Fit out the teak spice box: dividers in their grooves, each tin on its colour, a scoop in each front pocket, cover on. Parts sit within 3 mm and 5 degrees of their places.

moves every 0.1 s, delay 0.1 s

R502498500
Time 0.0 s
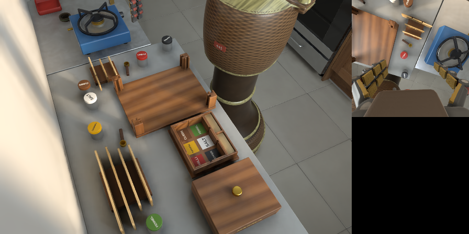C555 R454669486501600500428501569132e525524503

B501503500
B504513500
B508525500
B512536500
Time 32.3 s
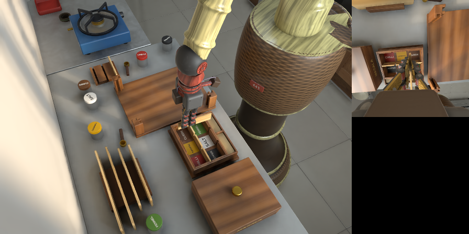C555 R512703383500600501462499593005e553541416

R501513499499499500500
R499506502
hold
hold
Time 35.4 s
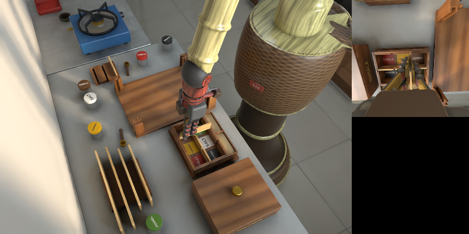C555 R513713382496600498460500591005e550548412

R500503501
R500504501500500499500
R500504501501500499500
R500504501501500498500
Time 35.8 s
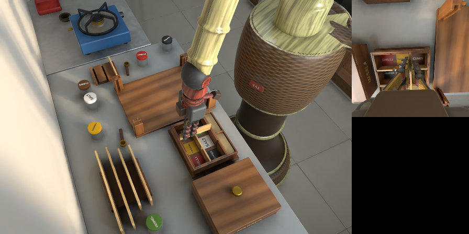C555 R513715382497600498460500591005e549550411

R500504501
R500504501500500498500
R500504501
R500504501
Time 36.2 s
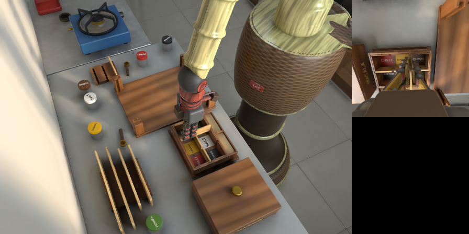C555 R513718382499600499460500591005e547552410

R500504501501500500500
R501504501
R500505501
R500504501
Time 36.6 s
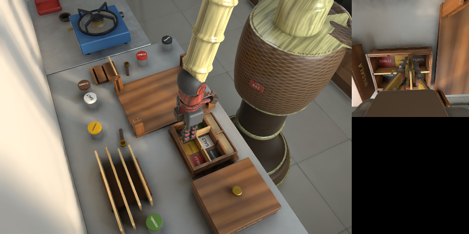C555 R513720382500600500460500591005e546554409

R500504501
R501503501
R501503501499500500512
hold
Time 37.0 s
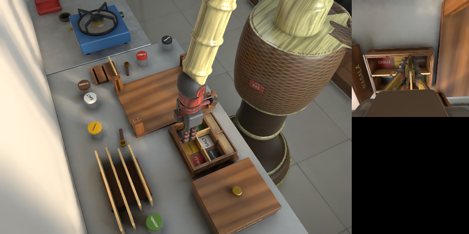C555 R513723382500600500460500591005e545556408

R500500501500500500500
hold
hold
hold
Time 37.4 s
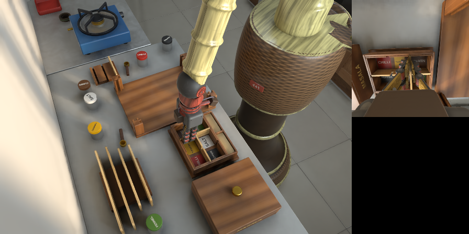C555 R513723382500600500459500591007e544557408

hold
hold
hold
hold
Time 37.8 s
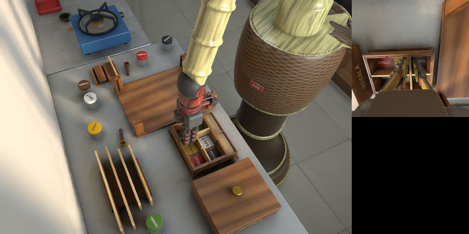C555 R513723382500600500459500591018e544557408

R501490501
R500480502500501500500
R495467507500505500500
R489461515500510500504
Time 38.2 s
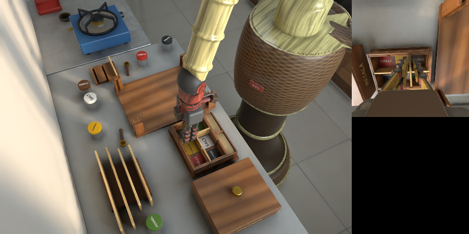C555 R512718382500600500461500592018e546554409

R480466526500515500500
R472477535500518499500
R467487540500518499500
R464492542500518500500
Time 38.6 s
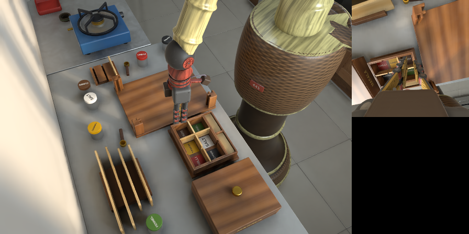C555 R503705394500600499483501599019e547544420

R465496542501518500500
R467498542501518500500
R467498542501519501500
R467499542501519501500
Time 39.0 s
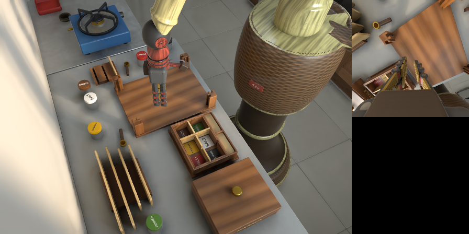C555 R487704412501600499511501599022e539544432

R466499542501518501500
R466499542501518501500
R467498541501518500500
R467498541501518500500
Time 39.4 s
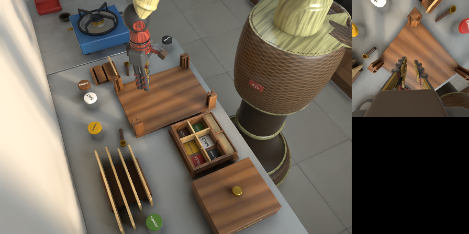C555 R472704430500600499538500593022e532547443

R467498541501518501500
R468499541501518501500
R467499541500518501500
R467498541500518501500
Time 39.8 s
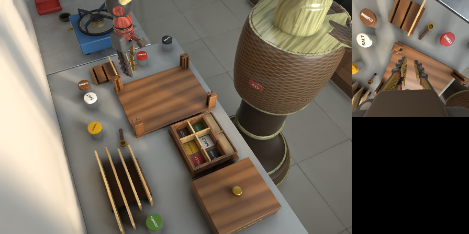C555 R457704449501600500562500579022e525552453

R467499541501518501500
R467500541501518501500
R468504540501518501500
R470507538501517501500
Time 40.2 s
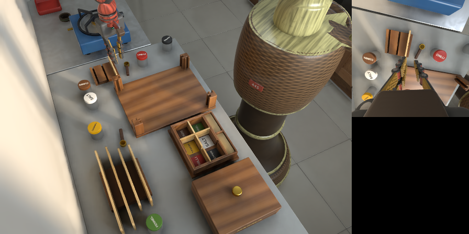C555 R442705467500600499581500559022e518560463

R477512530500515501500
R484516520500511501500
R493515510501506501500
R499512502
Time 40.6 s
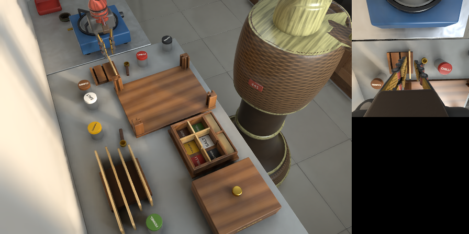C555 R432711479501600499591500541022e511570470

R502505499
hold
hold
hold
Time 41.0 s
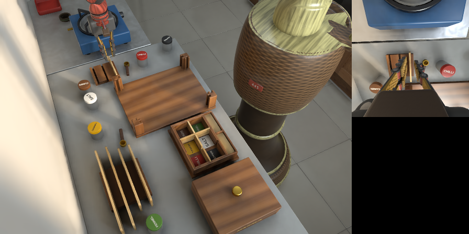C555 R432714479500600500591500541022e510573471

hold
hold
R502498499
R503498498
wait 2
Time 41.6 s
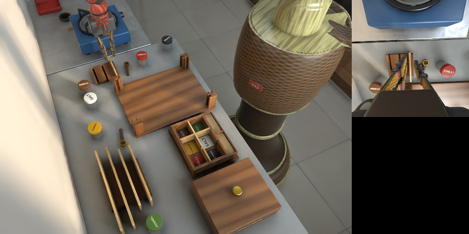C555 R432714479500600500591500541022e510573471

hold
R501503499
R501509498
R502516498
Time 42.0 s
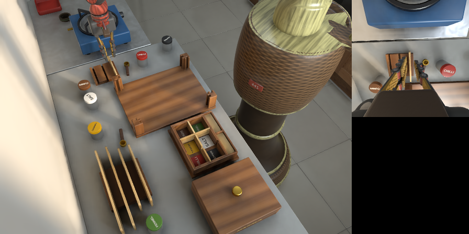C555 R432714478500600500591500541022e510573470

R501518499
R501515500
R501509500
R502503500
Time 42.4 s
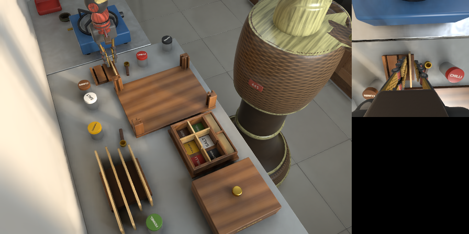C555 R432723478500600500591500541022e508579470

R502500500500501500500
hold
hold
R501497501500500500478
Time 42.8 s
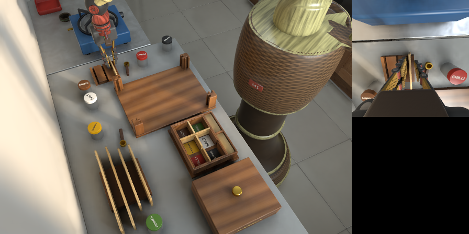C555 R432724478500600500592500540022e507580470

R500497502
hold
hold
R501498500500501501500
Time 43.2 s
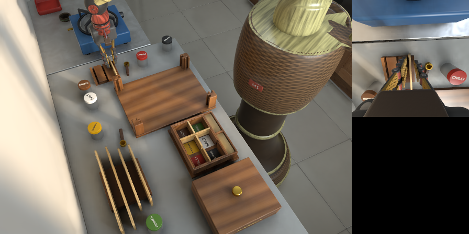C555 R432724478500600500592500540019e507580471

hold
R502498500500500500500
hold
hold
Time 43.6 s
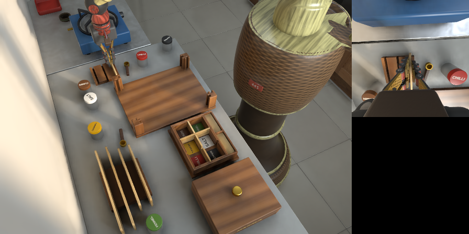C555 R432724478500600500592500540006e507580471

R502488500
R502477499500499500500
R505463496500494500500
R509455491500488500500
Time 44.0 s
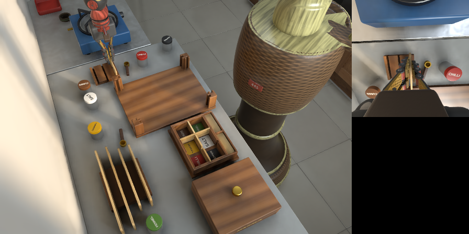C555 R432718478500600500591500541005e509577470

R517457480500485500500
R526468469500484499500
R531483461500483499500
R533493458500483499500
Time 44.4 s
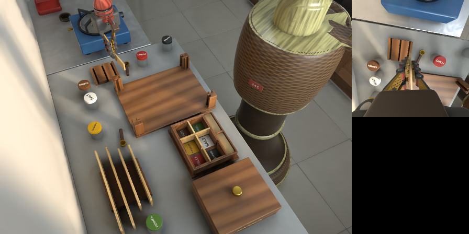C555 R441702467499600500579501561005e516561465

R535498457500483499500
R535499457499484500500
R536498457499484500500
R536498457499483499500
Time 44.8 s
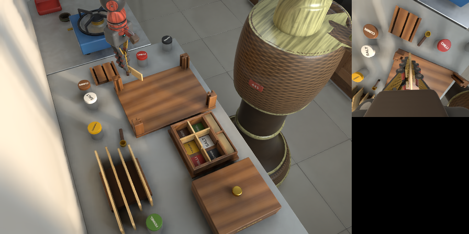C555 R455702448499600500562500579005e523553455

R535498457500483499500
R535499457500484500500
R535498457499484500500
R536498457499483499500
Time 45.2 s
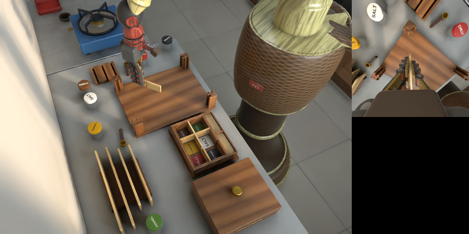C555 R470702429499600501540500592005e531548444

R535498457499483499500
R535499457499484499500
R535499457499484500500
R534498457500483500500
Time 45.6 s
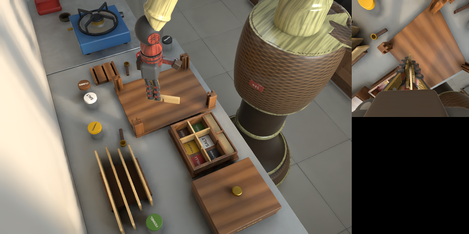C555 R485702410500600500515500599005e538545434

R535498457500483499500
R535498457499484499500
R535499457499484500500
R535499457499484500500
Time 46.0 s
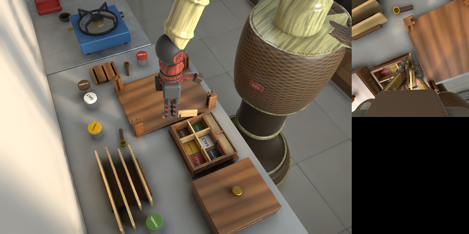C555 R500702391499600501490499599005e546543422

R534499457499484499500
R533500459499484499500
R528505465499487499500
R521510474499490499500
